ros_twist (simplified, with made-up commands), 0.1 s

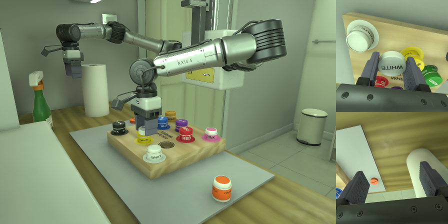R 642 -223 238, 0 0 -100, 1 -100 0, 94. L 561 274 120, 0 0 -100, 1 -100 0, 45. Base. Camera 878 828 366, -56 -78 -29, -81 58 1

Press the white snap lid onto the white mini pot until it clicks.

right_twist: {linear: {x: 0.000, y: 0.000, z: 0.000}, angular: {x: 0.00, y: 0.00, z: 0.00}}
right_gripper: {position: 0.094}
left_twist: {linear: {x: 0.033, y: 0.166, z: -0.015}, angular: {x: 0.00, y: 0.00, z: 0.00}}
left_gripper: {position: 0.036}
cmd_vel: {linear: {x: 0.000, y: 0.000}, angular: {z: 0.00}}
